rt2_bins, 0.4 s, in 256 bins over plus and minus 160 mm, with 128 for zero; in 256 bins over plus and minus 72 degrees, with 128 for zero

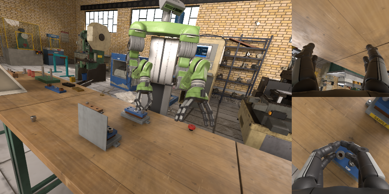R 470 30 85, 45 21 -87, 42 -91 0, 0, tips 18 -6 146, 18 7 146, -18 19 146, -18 -19 146. L 589 291 130, 46 9 -88, -41 90 -13, 126, tips 18 75 147, 18 -75 147, -18 -74 147, -18 74 146. Base. Camera 1145 196 375, -93 -22 -30, -27 95 13

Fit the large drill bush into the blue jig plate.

0 128 128 126 128 128 128 255 128 128 128 128 128 128 128 128 128 128 128 128 128 128 128 128 128 128 0 128 128 128 128 128 128 128 128 128 128 128 128 128 128 128
